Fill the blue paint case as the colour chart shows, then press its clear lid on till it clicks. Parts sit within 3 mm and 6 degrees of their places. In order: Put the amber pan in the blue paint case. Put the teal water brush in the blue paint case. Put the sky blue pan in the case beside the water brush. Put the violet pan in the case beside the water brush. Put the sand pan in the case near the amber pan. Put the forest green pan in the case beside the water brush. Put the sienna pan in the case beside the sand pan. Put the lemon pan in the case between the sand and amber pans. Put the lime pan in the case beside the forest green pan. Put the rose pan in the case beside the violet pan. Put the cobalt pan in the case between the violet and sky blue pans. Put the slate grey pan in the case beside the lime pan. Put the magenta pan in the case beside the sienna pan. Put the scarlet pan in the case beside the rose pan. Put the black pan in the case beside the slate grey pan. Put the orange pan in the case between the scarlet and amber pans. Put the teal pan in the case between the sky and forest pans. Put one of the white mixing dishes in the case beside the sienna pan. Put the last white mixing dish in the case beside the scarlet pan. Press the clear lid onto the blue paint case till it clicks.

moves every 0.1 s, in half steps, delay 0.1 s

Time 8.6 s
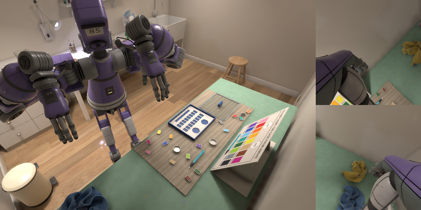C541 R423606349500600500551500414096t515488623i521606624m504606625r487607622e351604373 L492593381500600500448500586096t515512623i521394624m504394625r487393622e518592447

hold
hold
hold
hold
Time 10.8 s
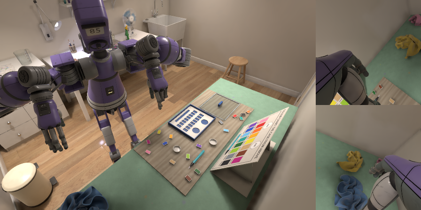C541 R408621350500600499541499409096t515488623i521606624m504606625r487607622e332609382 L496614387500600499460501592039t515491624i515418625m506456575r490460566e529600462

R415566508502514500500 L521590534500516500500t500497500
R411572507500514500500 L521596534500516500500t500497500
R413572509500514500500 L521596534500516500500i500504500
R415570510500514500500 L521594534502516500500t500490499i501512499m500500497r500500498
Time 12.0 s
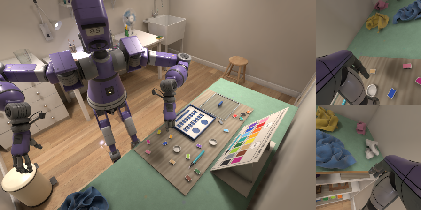C541 R358665354500600500512500401096t515488623i521606624m504606625r487607622e302598430 L509677410500600500497500600030t515485624i515422625m506456574r490460566e536627504

R498502500e498508502 L519582532500516500500
L517562528500516500500
L512538521498514500500
L509524513500510500500
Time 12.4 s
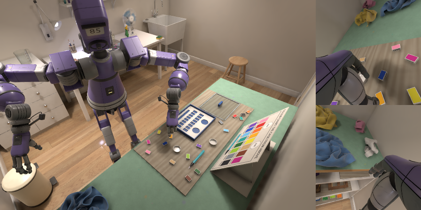C541 R357666355500600500510500401096t515488623i521606624m504606625r487607622e301599430 L513694417500600500509500600030t515485624i515422625m506456574r490460566e534629511

L503514506500506500500
L500510502500504500500
L500508502
hold
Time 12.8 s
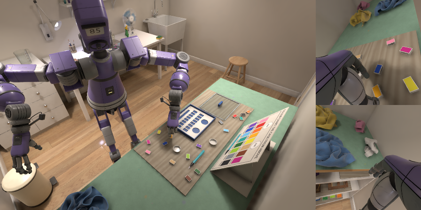C541 R357666355500600500510500401096t515488623i521606624m504606625r487607622e301599430 L514698418500600500515500599030t515485624i515422625m506456574r490460566e534629512

hold
L502502500
L504512500
L504526502500498500500
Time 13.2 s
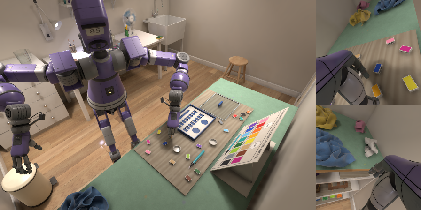C541 R357666355500600500510500401096t515488623i521606624m504606625r487607622e301599430 L514699419500600500515500599030t515485624i515422625m506456574r490460566e534629512

L502530502
L500528500
L500520500
L500516500
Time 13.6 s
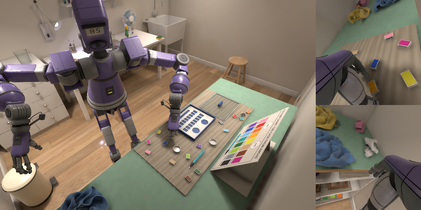C541 R357666355500600500510500401096t515488623i521606624m504606625r487607622e301599430 L515705419500600500514500599030t515485624i515422625m506456574r490460566e534632511

hold
L500502500
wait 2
L500502500
L500504500
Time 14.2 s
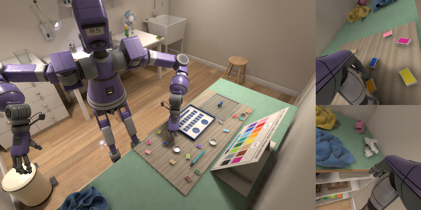C541 R357666355500600500510500401096t515488623i521606624m504606625r487607622e301599430 L515706419500600500514500599030t515485624i515422625m506456574r490460566e533632511

L500504500
hold
hold
L500502500
L500504500
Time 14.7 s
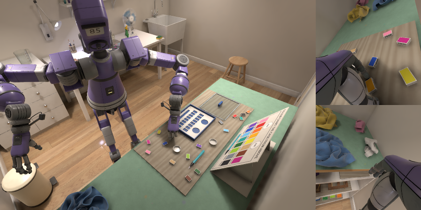C541 R357666355500600500510500401096t515488623i521606624m504606625r487607622e301599430 L515707419500600500514500599030t515485624i515422625m506456574r490460566e533633511

L500504500
hold
hold
L500504500
L500506500t500499500
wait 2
L500500502t500495500i500504500
L500496502
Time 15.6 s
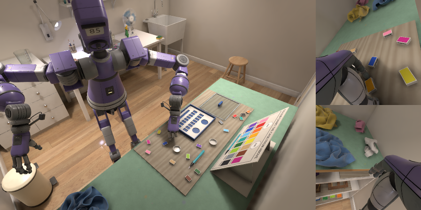C541 R357666355500600500510500401096t515488623i521606624m504606625r487607622e301599430 L515707419500600500514500599031t515485624i515422625m506456574r490460566e533633511

L500494500t500495500
Lt500495500i500505500
Lt501480496i502520496m500500497r500500498
L500500500t500499500i500502500m499500500r500501500
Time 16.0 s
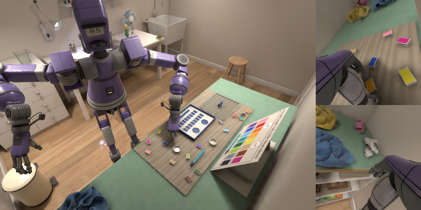C541 R357666355500600500510500401096t515488623i521606624m504606625r487607622e301599430 L515706419500600500514500599021t515478624i515428625m506456574r490460566e533633511

Lt501487497i501512497m500500499r500500498
Lt500498500i500502500m500500497r500500497
Lt500496500i500503500
L500498500i500503500r500500497
